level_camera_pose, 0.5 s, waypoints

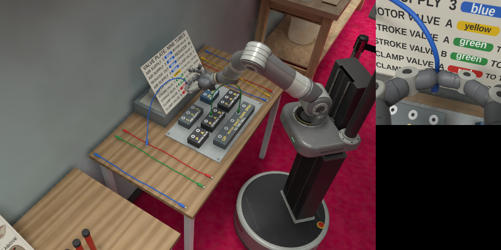R 1 1294 1477, -79 52 33, 39 0 92, 0, tips 0 -13 159, 30 94 176, 0 7 161, -30 95 176. Base. Camera 2344, 0 74 67, 100 0 0
R500824619421552533539500592000t500500500i500500500m500500500r500500500 B500500500

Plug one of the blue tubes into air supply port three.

R501846619421552533539500592000t500518487i500500501m500473480
